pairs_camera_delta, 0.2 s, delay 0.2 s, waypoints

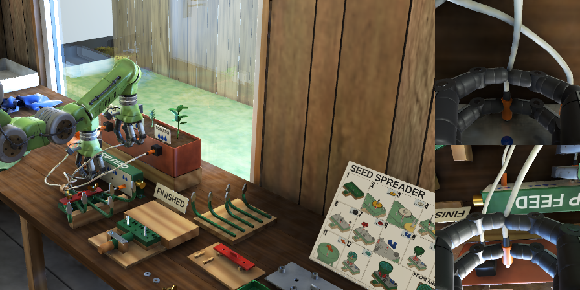R -294 0 2018, -2 92 40, -66 -31 68, 0, tips 20 -8 132, 18 5 129, -18 9 129, -18 -12 130. L -449 114 2126, -4 92 38, -68 -30 67, 0, tips 17 7 132, 18 -7 133, -18 -11 130, -18 10 130. Base. Camera 1798, 2 -92 -40

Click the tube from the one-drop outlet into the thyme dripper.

R: position x=+1 y=+1 z=+1 rotation rx=-0.1 ry=+0.0 rz=+0.1 thumb thumb_x=-1 thumb_y=+24 thumb_z=-21 index index_x=+0 index_y=-32 index_z=-28 middle middle_x=+0 middle_y=-31 middle_z=-27 ring ring_x=+0 ring_y=+32 ring_z=-27 | L: position x=+10 y=-6 z=+9 rotation rx=+0.4 ry=+0.2 rz=-0.3 thumb thumb_x=+1 thumb_y=-24 thumb_z=-22 index index_x=+0 index_y=+35 index_z=-36 middle middle_x=+0 middle_y=+32 middle_z=-28 ring ring_x=+0 ring_y=-32 ring_z=-28 | base forward=+0 left=+0 turn_left=+0.0
